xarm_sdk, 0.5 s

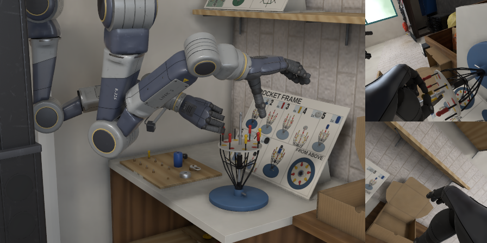R 380 -360 377, 57 -9 -82, 81 -14 57, 96, tips 15 -12 123, 21 106 124, 4 106 125, -13 107 122, -28 104 102. L 488 -60 221, 87 -22 -43, 29 95 9, 0, tips 19 -36 106, 19 -54 108, 7 -44 67, -10 -41 60, -22 -40 54. Base. Camera -487 -1110 597, 60 76 -24, 78 -62 0
right.set_servo_cartesian([380.4, -359.7, 376.6, 144.9, 0.0, 80.5])
right.set_gripper_position(850)
right.move_thumb(15.0, -12.0, 123.1)
right.move_index(21.1, 105.7, 124.2)
right.move_middle(4.0, 106.3, 125.3)
right.move_ring(-12.5, 106.7, 121.6)
right.move_little(-28.1, 104.4, 102.2)
left.set_servo_cartesian([488.1, -60.5, 221.3, 168.7, 63.7, 153.0])
left.set_gripper_position(0)
left.move_thumb(18.5, -36.5, 106.5)
left.move_index(18.7, -54.5, 108.1)
left.move_middle(6.8, -44.4, 67.1)
left.move_ring(-9.8, -41.2, 59.8)
left.move_little(-21.7, -40.4, 54.2)
base.move(0.0, 0.0, 0.0)

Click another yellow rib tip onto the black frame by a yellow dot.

right.set_servo_cartesian([380.4, -359.4, 376.7, 144.9, 0.0, 80.5])
left.set_servo_cartesian([487.9, -61.1, 219.4, 167.3, 65.6, 151.7])
left.move_thumb(17.5, -39.5, 104.5)
left.move_index(19.7, -50.5, 106.1)
left.move_middle(6.7, -44.0, 66.9)
left.move_ring(-9.8, -42.2, 58.8)
left.move_little(-20.9, -40.4, 53.6)
base.move(-0.1, -0.1, 0.0)
